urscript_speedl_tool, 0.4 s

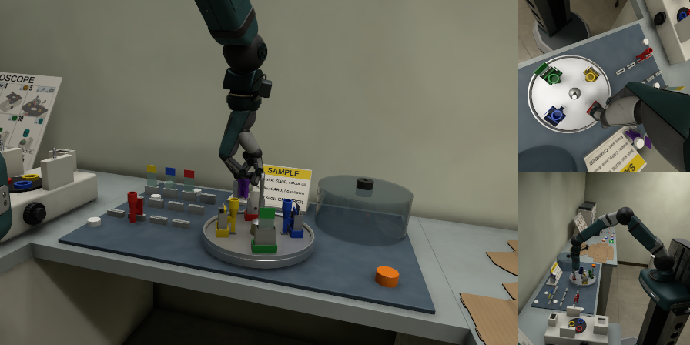R 16 198 703, 63 77 10, -77 63 -2, 0, tips 38 58 112, 20 42 63, 5 44 116. Base. Camera 313, 2 26 97, 100 -7 0

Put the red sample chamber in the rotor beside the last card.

speedl(in_tool([-0.002, -0.027, -0.036, 0.00, 0.00, 0.00]), a=5)
rq_move(255)
set_thumb([0.000, 0.000, 0.000])
set_index([0.000, 0.000, 0.000])
set_middle([0.000, 0.000, 0.000])
set_base([0.000, 0.000, 0.000])
